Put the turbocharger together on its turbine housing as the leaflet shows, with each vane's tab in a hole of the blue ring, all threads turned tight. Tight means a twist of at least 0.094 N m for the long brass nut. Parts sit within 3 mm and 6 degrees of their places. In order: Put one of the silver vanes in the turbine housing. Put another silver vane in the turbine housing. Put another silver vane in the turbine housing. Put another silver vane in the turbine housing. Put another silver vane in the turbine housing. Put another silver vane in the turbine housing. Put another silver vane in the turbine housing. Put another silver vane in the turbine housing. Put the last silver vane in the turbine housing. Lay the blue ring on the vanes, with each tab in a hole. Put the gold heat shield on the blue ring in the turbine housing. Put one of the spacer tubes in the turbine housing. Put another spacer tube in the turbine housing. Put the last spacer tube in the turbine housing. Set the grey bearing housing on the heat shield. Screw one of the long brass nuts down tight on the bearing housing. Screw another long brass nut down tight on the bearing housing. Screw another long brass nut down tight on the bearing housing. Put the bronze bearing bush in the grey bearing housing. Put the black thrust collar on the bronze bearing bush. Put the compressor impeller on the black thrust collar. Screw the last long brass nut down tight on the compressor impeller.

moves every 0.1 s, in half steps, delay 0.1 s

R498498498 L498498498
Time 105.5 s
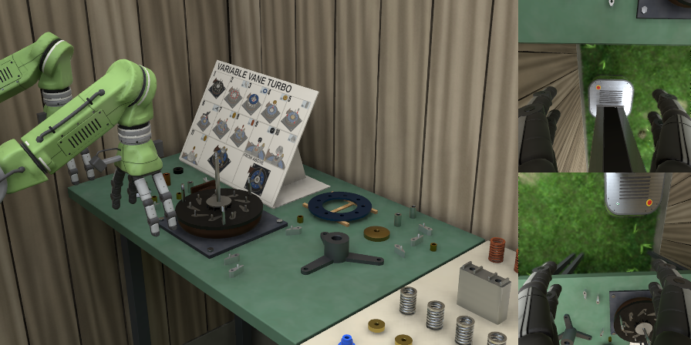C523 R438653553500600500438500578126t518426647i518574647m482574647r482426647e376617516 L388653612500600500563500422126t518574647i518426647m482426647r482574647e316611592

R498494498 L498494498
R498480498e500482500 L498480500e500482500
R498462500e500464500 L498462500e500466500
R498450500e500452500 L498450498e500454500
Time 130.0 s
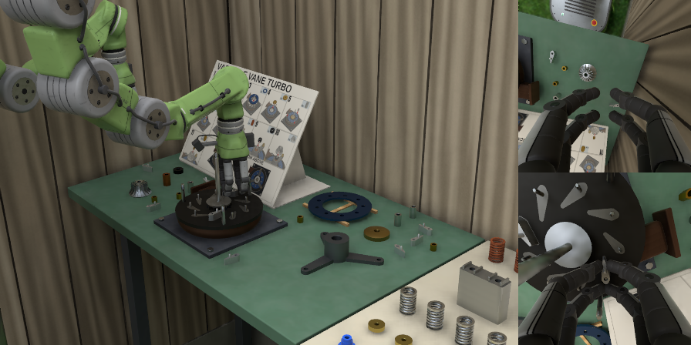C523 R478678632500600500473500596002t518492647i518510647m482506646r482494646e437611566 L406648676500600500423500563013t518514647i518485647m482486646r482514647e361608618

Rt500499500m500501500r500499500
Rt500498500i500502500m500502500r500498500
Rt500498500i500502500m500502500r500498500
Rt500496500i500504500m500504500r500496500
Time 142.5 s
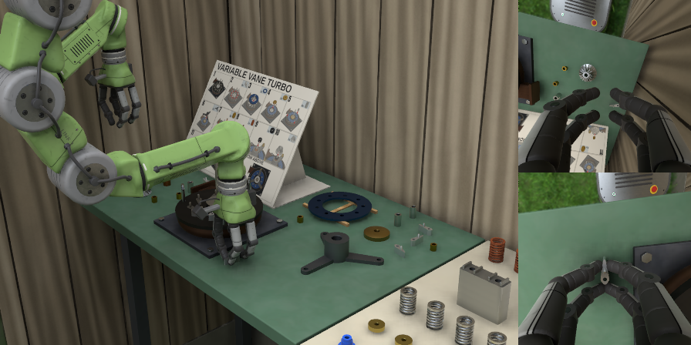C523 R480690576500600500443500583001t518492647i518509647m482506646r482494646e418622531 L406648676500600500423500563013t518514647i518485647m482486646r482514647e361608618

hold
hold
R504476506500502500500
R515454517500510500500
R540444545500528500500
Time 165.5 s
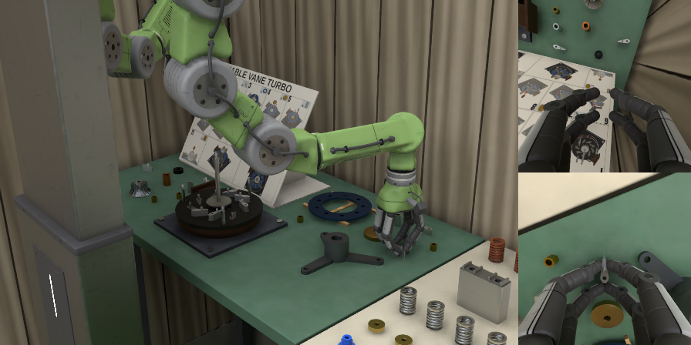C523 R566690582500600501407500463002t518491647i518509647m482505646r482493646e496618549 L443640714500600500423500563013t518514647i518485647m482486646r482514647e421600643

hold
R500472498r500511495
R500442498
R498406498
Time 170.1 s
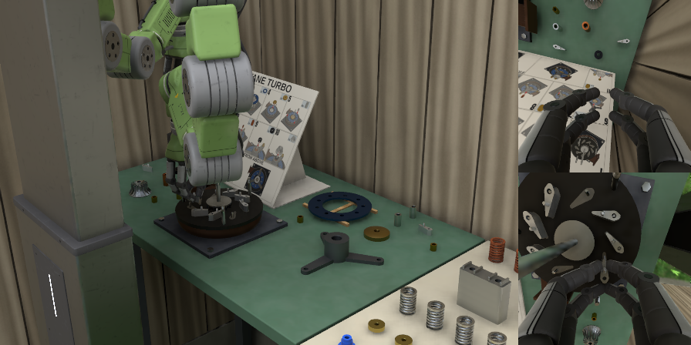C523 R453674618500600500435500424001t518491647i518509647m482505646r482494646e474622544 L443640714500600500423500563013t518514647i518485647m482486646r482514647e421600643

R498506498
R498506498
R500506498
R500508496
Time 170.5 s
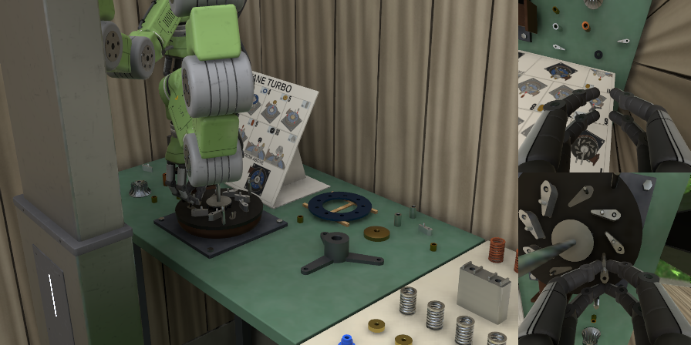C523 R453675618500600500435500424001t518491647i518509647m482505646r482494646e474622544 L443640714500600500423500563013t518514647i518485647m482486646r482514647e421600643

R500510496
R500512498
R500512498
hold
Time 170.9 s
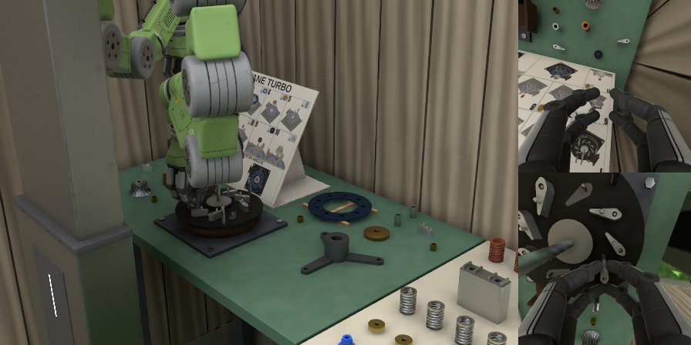C523 R453677618500600500435500424001t518491647i518509647m482505646r482494646e474623544 L443640714500600500423500563013t518514647i518485647m482486646r482514647e421600643

hold
hold
Rt500505498i500492497m500494498r500506498
Rt501500500i500499500m500499500r500501500
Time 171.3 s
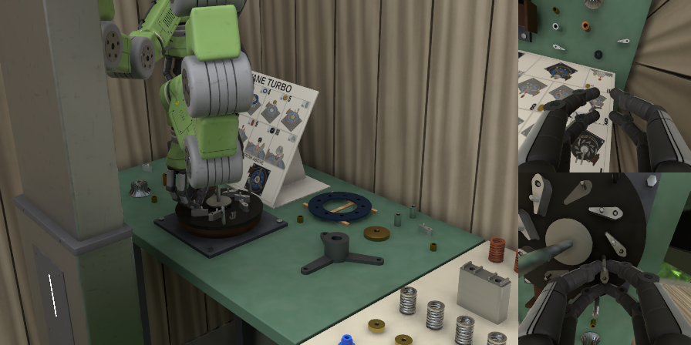C523 R453678618500600500435500424002t518491647i518509647m482505646r482493646e474623544 L443640714500600500423500563013t518514647i518485647m482486646r482514647e421600643

Rt500499500i500501500m500501500r500499500
Rt500499500i500502500m500501500r500499500
Rt500498499i500502499m500502499r500498499
Rt500497499i500503499m500503499r500497499
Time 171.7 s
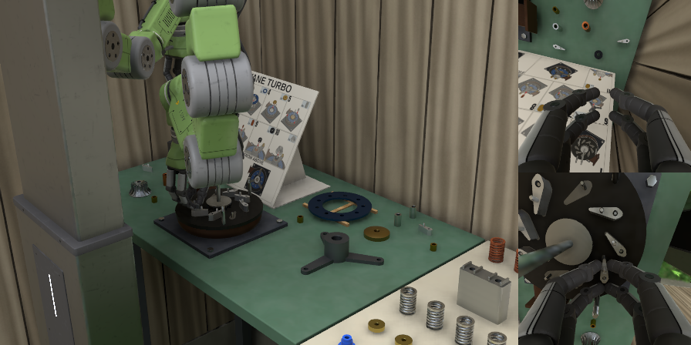C523 R453678618500600500435500424006t519489647i518511648m482507646r482492646e474623544 L443640714500600500423500563013t518514647i518485647m482486646r482514647e421600643

Rt500496500i500505500m500507500r500495500
Ri500504500
Ri500502500m500505501r500496501
hold
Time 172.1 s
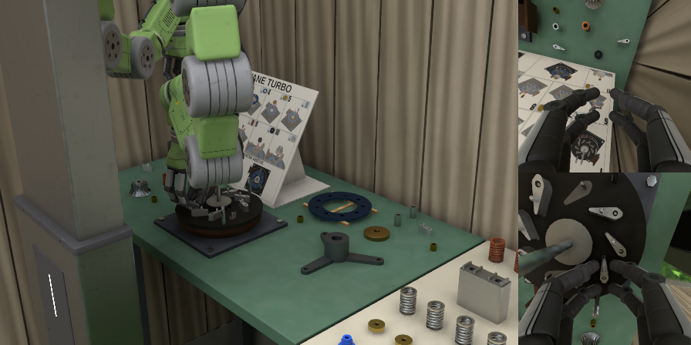C523 R453678618500600500435500424014t519485647i518515647m482514646r482486646e474623544 L443640714500600500423500563013t518514647i518485647m482486646r482514647e421600643

hold
hold
R499478492 L489510493500484502500i500501500
R500458480 L477524488502464502500
R501454446 L464542483502442502500
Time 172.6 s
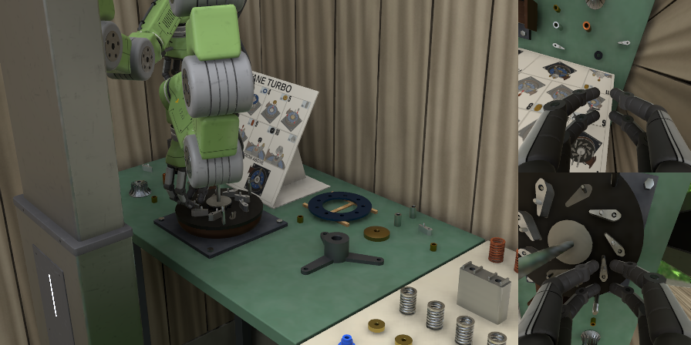C523 R453674617500600501435501424014t519485647i518515647m482514647r482486646e474622543 L441643714499600501416499554012t518514647i518486647m482486646r482514647e421602642

R504466407 L456552480502426502500
R506480383 L450558476504416504500
R511492377498504500500 L450560474506412503500
R534498383498518500500 L448562474506410503500
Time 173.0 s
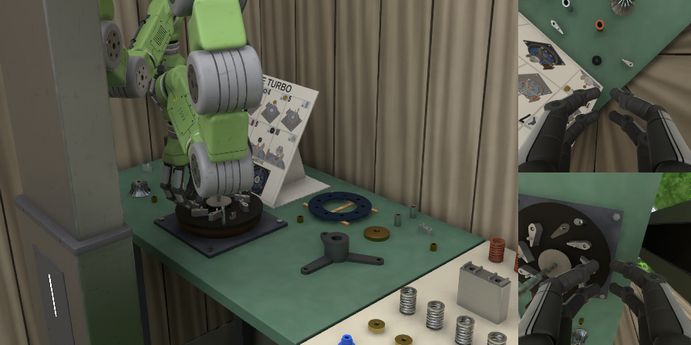C523 R454669596500600501434501425014t519485647i518515647m482514647r482486646e481620524 L431655710497600502400497500012t518514647i518486647m482486646r482514647e417612635

R562500400498534500500 L446564479506410503500
R591500438498554500500 L446566479506410503500
R613500478498568500500 L448568478508410501500
R621500510500574500500 L450566480510416501500
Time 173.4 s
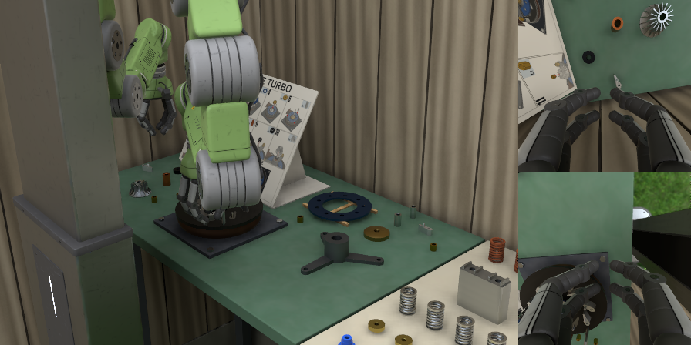C523 R472668582499600501412500452014t519485647i518515647m482514647r482486646e478615506 L420668705493600503421497439012t518514647i518486647m482486646r482514647e415620628

R621500526500576498500 L454564484508424501500
R621498534500576498500 L469558487506446501500
R623498536498576498500 L483546491504468500500
R625498533498576498500 L494526497
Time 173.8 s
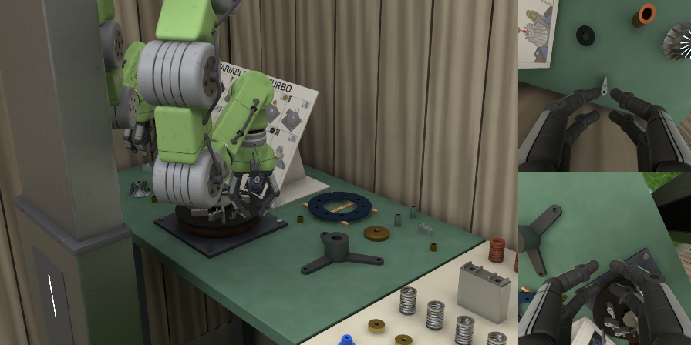C523 R496668588499600501400499504014t519485647i518515647m482514647r482486646e466619519 L413681703491600504451500413012t518514647i518486647m482486646r482514647e414623623

R625498533500574498500 L500508498
R621498530500572496500
R609498527500566496500 L500498498
R586496523500552498500
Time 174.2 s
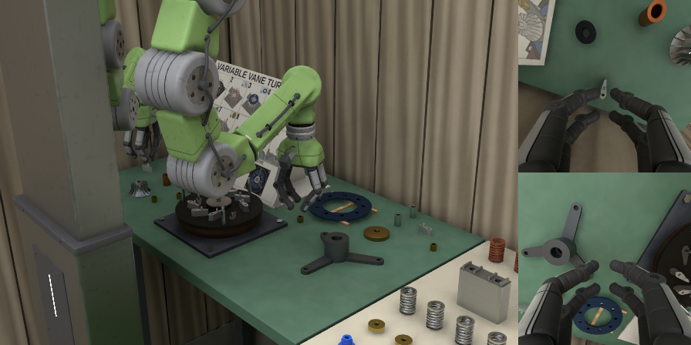C523 R520668594499600501414499552014t519485647i518515647m482514647r482486646e472622536 L413682703491600505452500412012t518514647i518486647m482486646r482514647e414624623

R562496517500538498500
R533498507500520498500 L500498498500498500500
R512498501500508498500
hold
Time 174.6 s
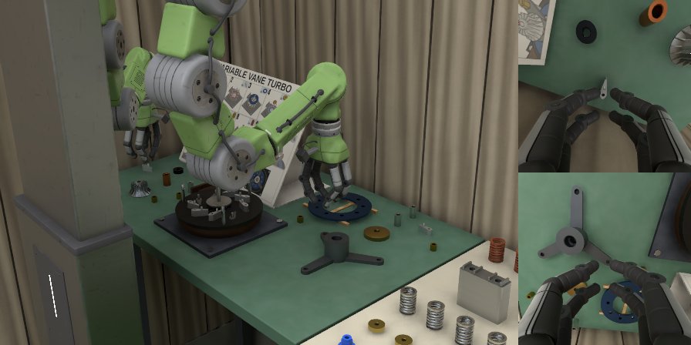C523 R529668597500600500425499566014t519485647i518515647m482514647r482486646e477622541 L413682703491600505453500412012t518514647i518486647m482486646r482514647e414624623

hold
hold
hold
R498500500
hold
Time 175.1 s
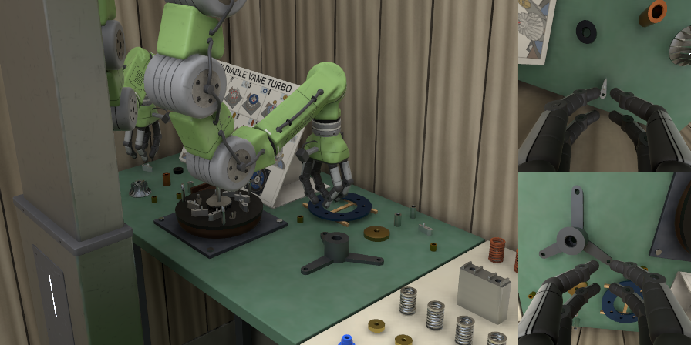C523 R529668597500600500425500566014t519485647i518515647m482514647r482486646e477622542 L413682703491600505453500412012t518514647i518486647m482486646r482514647e414623623

hold
hold
L498516498
L498532498
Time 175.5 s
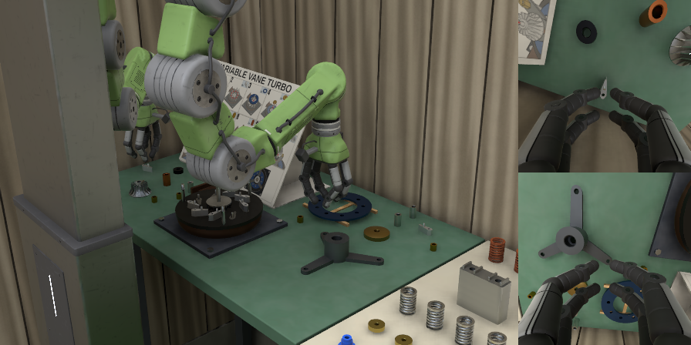C523 R529668597500600500425500566014t519485647i518515647m482514647r482486646e477622541 L413683703491600505453500412012t518514647i518486647m482486646r482514647e414624623

L498538498
L500532498
L500520498
hold
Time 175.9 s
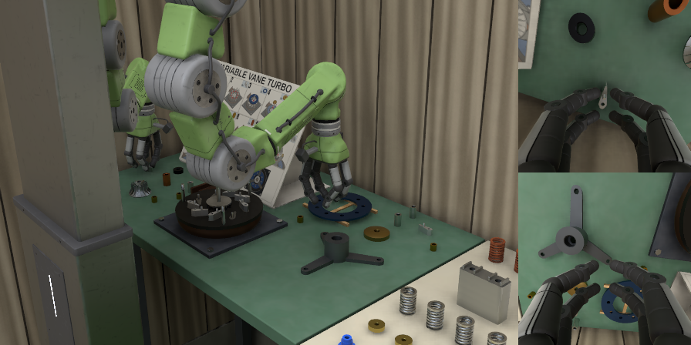C523 R529668597500600500425500566014t519485647i518515647m482514647r482486646e477622541 L413690703491600504453500412012t518514647i518486647m482486646r482514647e414624623

hold
hold
Lt500495500i500506500m500505500r500495500
L498498498
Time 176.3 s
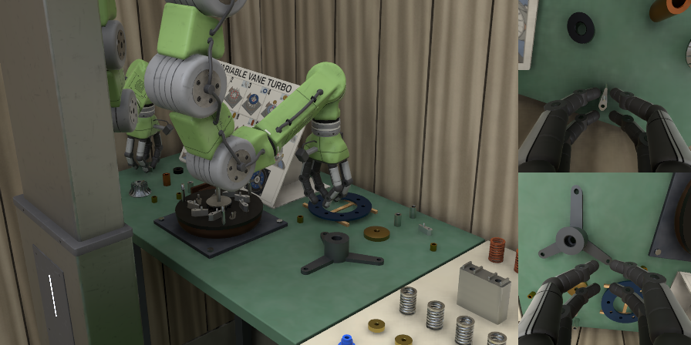C523 R529668597500600500425500566014t519485647i518515647m482514647r482486646e477622541 L413690703491600505453500412010t518513647i518487647m482486647r482514647e414624623

Lt500495500i500506500m500505500r500495500
Lm500505500r500495500
Lt500500499i500501499m500505500r500495500
Lt500498500i500503499m500503500r500497500
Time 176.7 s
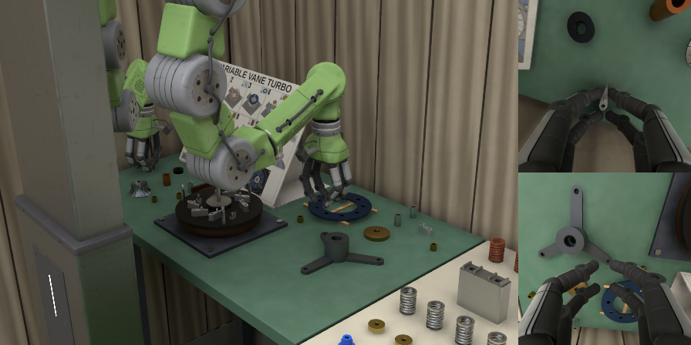C523 R529668597500600500425500566014t519485647i518515647m482514647r482486646e477622541 L413690703491600505453500412004t518510647i518491648m482493647r482508647e414624623

Lt500495498i500508497m500504498r500496498
Lt500491497i500513495m500509495r500491495
Lt500489495i500516492m500512493r500488493
Li500515493m500511494
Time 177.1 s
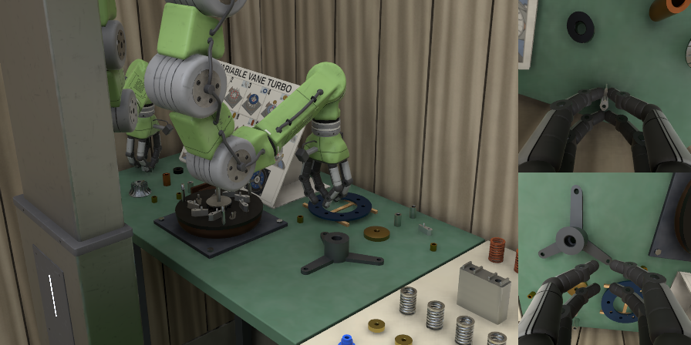C523 R529668597500600500425500566014t519485647i518515647m482514647r482486646e477622541 L413690703491600505453500412001t518509647i518492647m482494646r482506646e414624623

Li500515493
Lm500511495r500489495
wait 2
L505478492500504502500
L514460481500508500500
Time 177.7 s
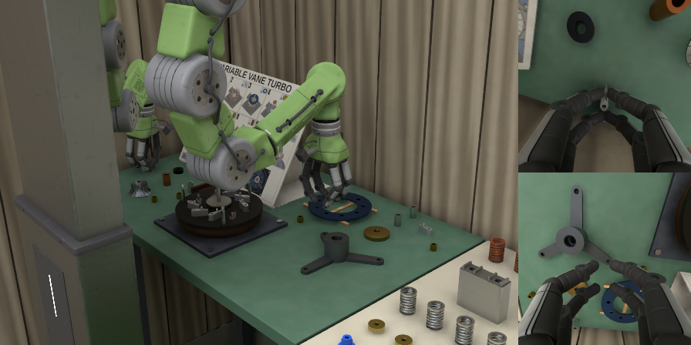C523 R529668597500600500425500566014t519485647i518515647m482514647r482486646e477622541 L413690703491600504453500412001t518509647i518492647m482494645r482506645e414624622

L538454457500518500500
L558460431500530500500
L575468413500538500500
L580472407498542498500
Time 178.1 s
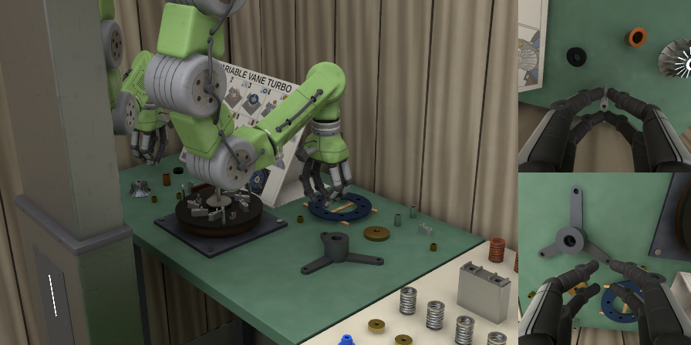C523 R529668597500600500425500566014t519485647i518515647m482514647r482486646e477622541 L422681693491599507439500420001t518509647i518492647m482494645r482506645e412623611

L582476405498544498500
L584476404498544498500
L584478404498542498500
L582478405498542498500
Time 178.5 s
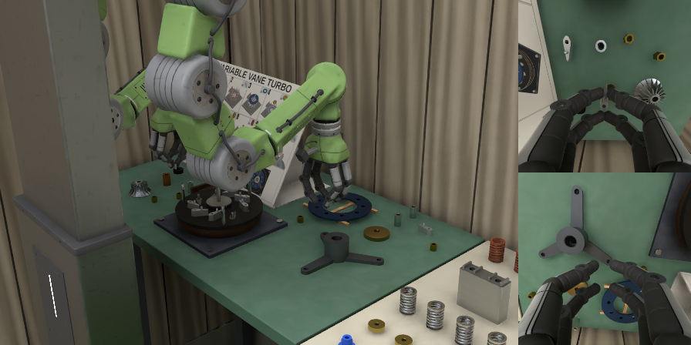C523 R529668597500600500425500566014t519485647i518515647m482514647r482486646e477622542 L439675673493599508418500442001t518509647i518492647m482494645r482506645e404621601

L576478401498542498500
L569476396500538498500
L555474387498532498500
L538476382498524498500
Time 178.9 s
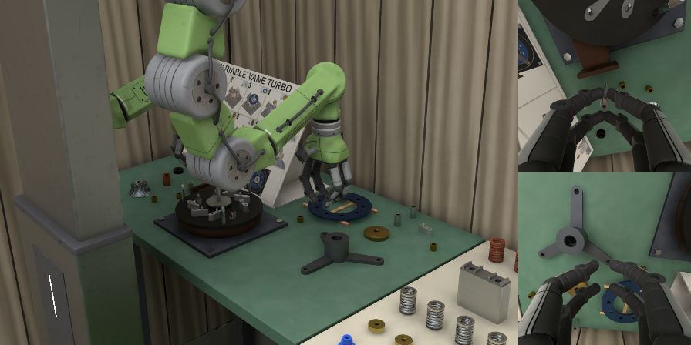C523 R529668597500600500425500566014t519485647i518515647m482514647r482486646e477622542 L454671653496599511406500467001t518509647i518492647m482494645r482506645e393619604

L514482382498514498500
L495494394e445484539
L490514429e462490529
L493532462e481498516
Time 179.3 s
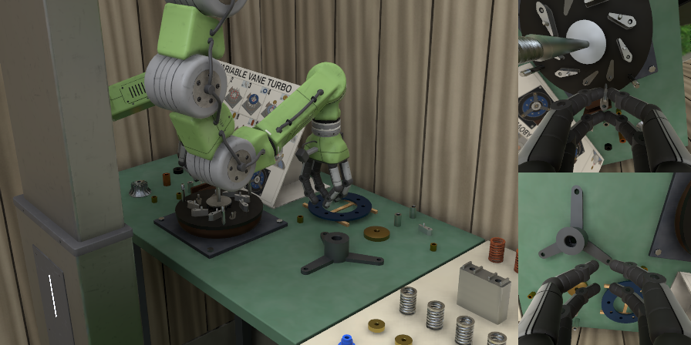C523 R529668597500600500425500566014t519485647i518515647m482514647r482486646e477622541 L457668631497599511403500476001t518509647i518492647m482494645r482506645e383616611

L497528486
hold
L500500498
hold
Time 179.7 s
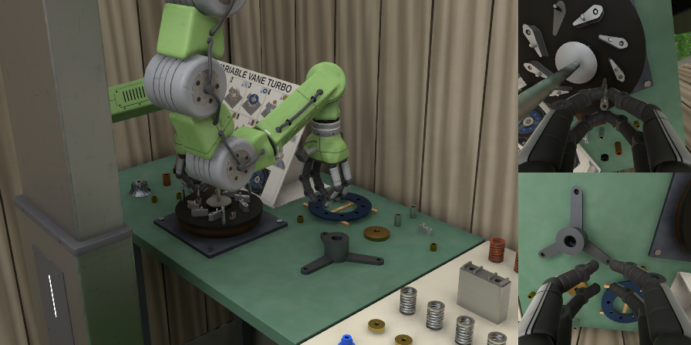C523 R529668597500600500425500566014t519485647i518515647m482514647r482486646e477622541 L456672628497599510403500475001t518509647i518492647m482494645r482506645e382617612

hold
L500504500500504500500
L502508500500506500500
L502508498
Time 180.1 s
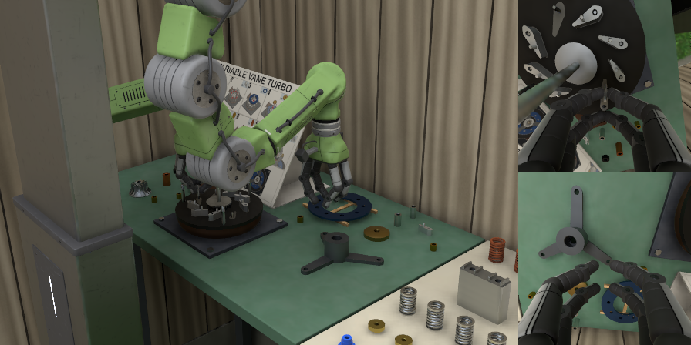C523 R529668597500600500425500566014t519485647i518515647m482514647r482486646e477622541 L457673628497599510403500478001t518509647i518492647m482494645r482506645e382617612

L502506498
L500506500
L500508500
L500508500
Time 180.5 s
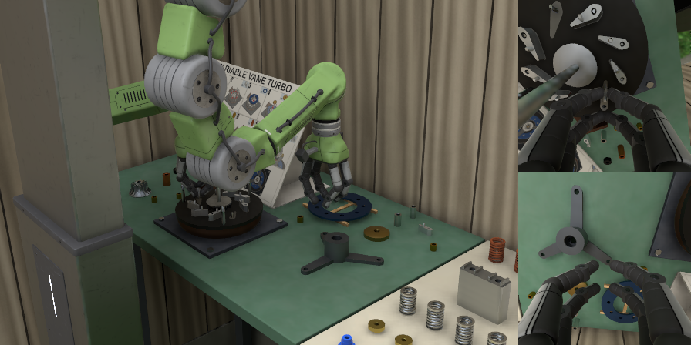C523 R529668597500600500425500566014t519485647i518515647m482514647r482486646e477622541 L457675628498599510402500478001t518509647i518492647m482494645r482506645e382617612

L498510498
L498512498
L498512498
L500508500
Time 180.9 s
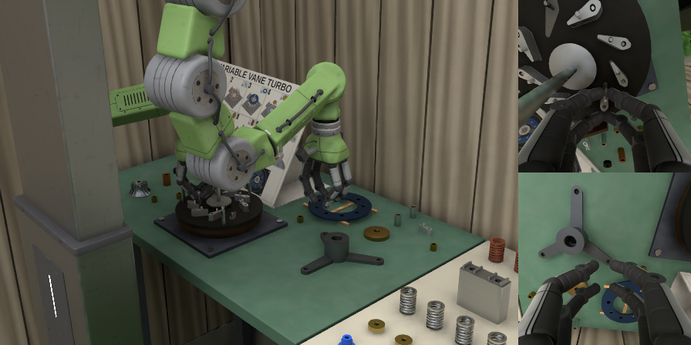C523 R529668597500600500425500566014t519485647i518515647m482514647r482486646e477622541 L457677628498599510402500478001t518509647i518492647m482494645r482506645e382618612

hold
hold
hold
Lt500495498i500507497m500506498r500494498
Lt501500500i500501500m500501500r500499500
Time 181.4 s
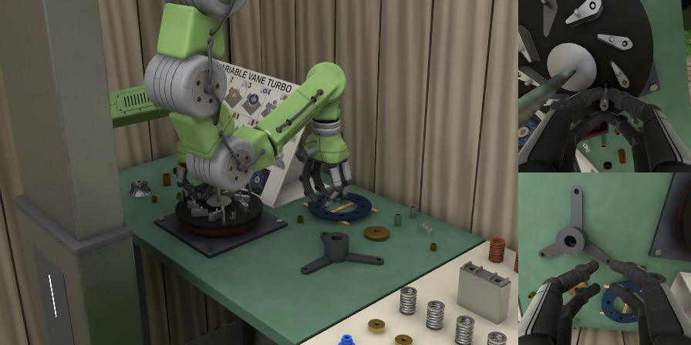C523 R529668597500600500425500566014t519485647i518515647m482514647r482486646e477622541 L457678628498599510402500478001t518509647i518492647m482494646r482506646e382618612

Lt500501500i500499500m500499500r500501500
Lt500502500i500499500m500499500r500501500
Lt500502499i500498499m500498499r500502499
Lt500503499i500497499m500497499r500503499
Lt500504500i500495500m500495500r500505500
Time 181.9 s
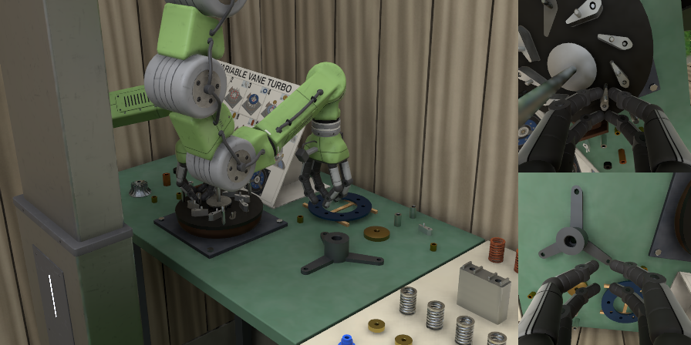C523 R529668597500600500425500566014t519485647i518515647m482514647r482486646e477622541 L457678628498599510402500478006t519512647i518490647m482492646r482508646e382618612

Lt500502500i500496500m500495501r500505501
Lm500496501r500504501
Lm500497501
hold
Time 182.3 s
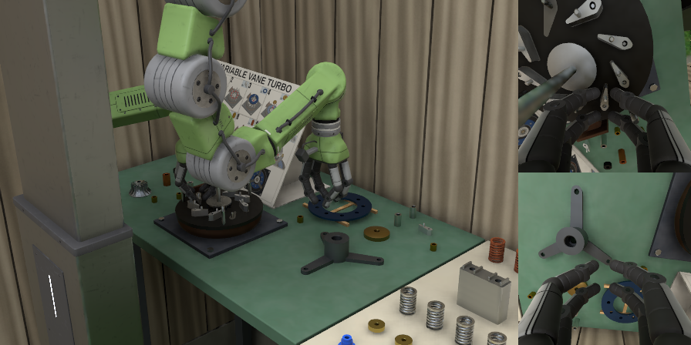C523 R529668597500600500425500566014t519485647i518515647m482514647r482486646e477622541 L457678628498599510402500478013t519514646i518485647m482486647r482514646e382618612

Lr500501500
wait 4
L498500500
hold
hold
hold
L500478500
L500454504
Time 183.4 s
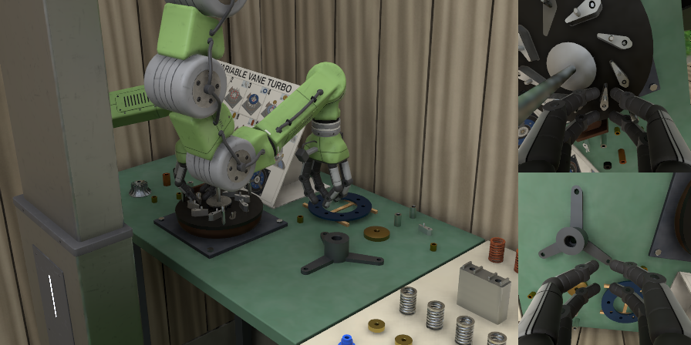C523 R529668597500600500425500566014t519485647i518515647m482514647r482486646e477622541 L457676628498599510402500478013t519514646i518485647m482486647r482514646e382618612

L502434524
L506430548
L511450579500498500500
L515478603498494500500
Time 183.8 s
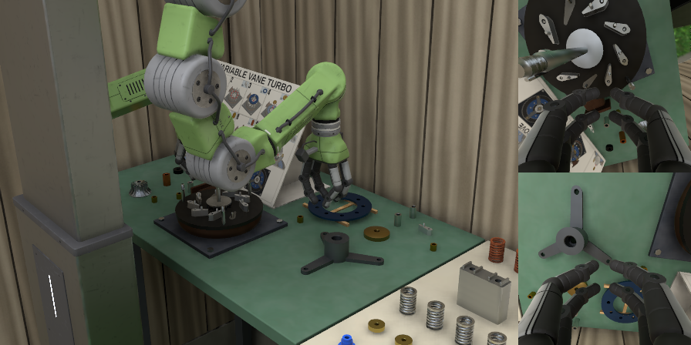C523 R529668597500600500425500566014t519485647i518515647m482514647r482486646e477622542 L458664638498600510403501478013t519514646i518485647m482486647r482514646e388616607

L512494617496482500500
L506500620494472499500
L498516617492462497500
L495536605492458495500
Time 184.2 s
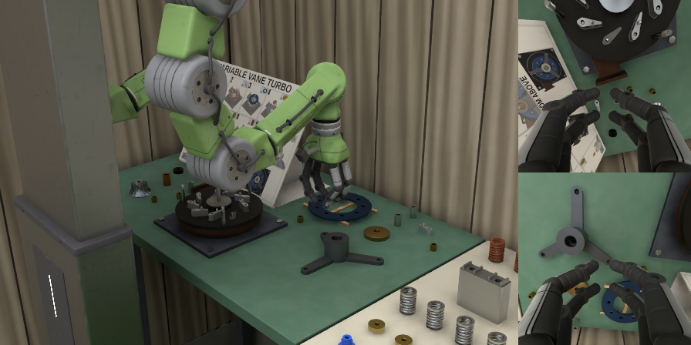C523 R529668597500600500425500566014t519485647i518515647m482514647r482486646e477622541 L460664661499600503408500460013t519514646i518485647m482486647r482514646e405619609

L494562575494466497500
L496578543498480498500
L495574516
L498556502502496500500
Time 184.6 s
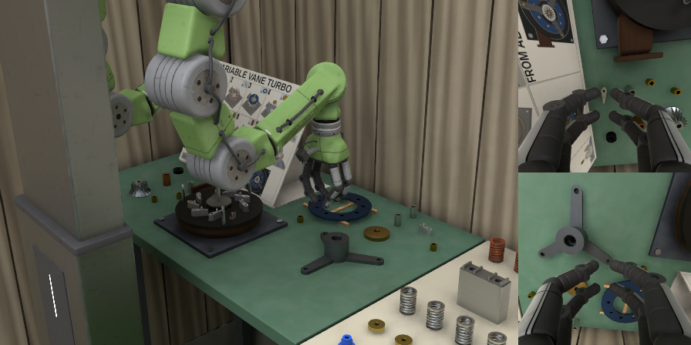C523 R529668597500600500425500566014t519485647i518515647m482514647r482486646e477622541 L459678673500600499416499446013t519514646i518485647m482486647r482514646e411623613

L500530498
L500510498
hold
hold
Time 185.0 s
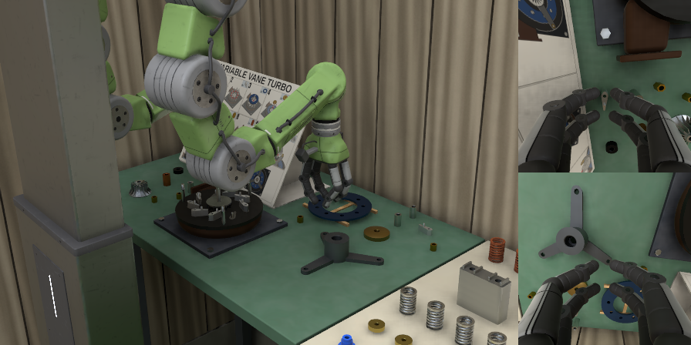C523 R529668597500600500425500566014t519485647i518515647m482514647r482486646e477622541 L459682673500600500416500445013t519514646i518485647m482486647r482514646e411624613

L498516498
L498532498
L498538498
L500532498
